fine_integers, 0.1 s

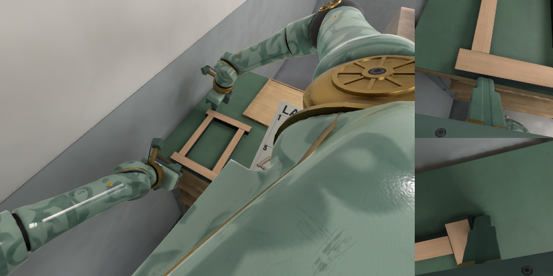R 411 -513 17, 21 2 -98, 12 -99 0, 0. L 349 -234 16, 7 -65 -76, -99 -12 0, 0. Base. Head -52 54. Camera 85 -57 603, 36 -45 -81, -78 -62 0
41109,-51273,1662,-31073,-1872,-3342,0,34936,-23366,1600,19229,-17088,7126,0,0,0,0,-8992,9503

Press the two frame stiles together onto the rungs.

38442,-51871,1623,-31133,-1877,-2721,0,31785,-23721,1661,19203,-17062,7171,0,15,1,2,-8987,9500
